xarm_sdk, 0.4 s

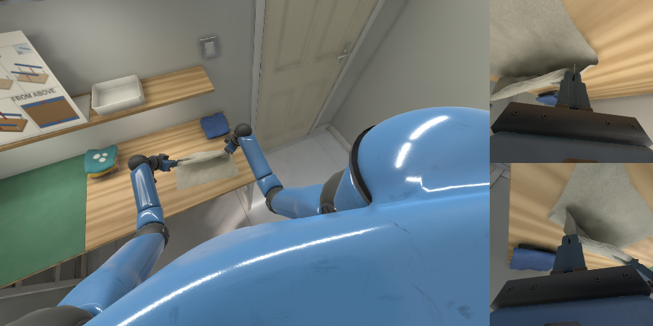R 587 -149 111, 33 27 -91, -64 77 0, 2. L 646 145 81, 34 -41 -84, 77 64 1, 3. Base. Camera 91 -27 856, 45 -20 -87, -41 -91 0
right.set_servo_cartesian([587.5, -149.1, 110.7, -180.0, 25.1, -140.4])
right.set_gripper_position(17)
left.set_servo_cartesian([646.5, 145.4, 81.2, 179.7, 32.4, 129.3])
left.set_gripper_position(25)
base.move(0.0, 0.0, 0.0)

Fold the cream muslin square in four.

right.set_servo_cartesian([559.8, -148.0, 83.1, -180.3, 19.4, -141.5])
right.set_gripper_position(0)
left.set_servo_cartesian([629.2, 144.2, 65.0, 179.8, 29.9, 128.5])
left.set_gripper_position(46)
base.move(-0.2, 0.0, 0.0)
